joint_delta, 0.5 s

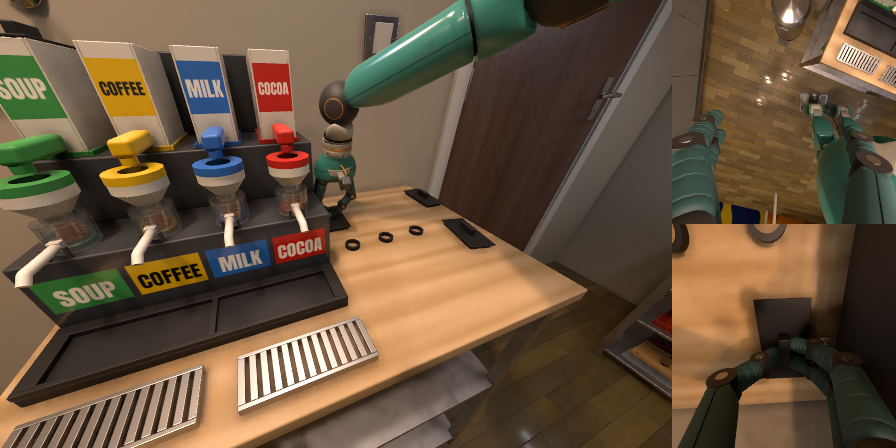R joints 80 62 -89 76 84 -58 -35, 567 -348 30, 16 -6 -98, 34 94 0, 7, tips 0 -11 145, 12 13 146, -12 12 146. L joints 59 116 -21 131 -54 95 -44, 265 339 361, 0 0 -100, 0 -100 0, 126, tips 0 75 145, 12 -74 147, -12 -74 147. Torso joints 472. Base. Head -38 31. Camera 179 -55 286, 67 -52 -52, -61 -79 0

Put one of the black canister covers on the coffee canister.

R539540497548516472508493t500517493i500488495m500486495 L503507500500504497496500 T499 B500500500
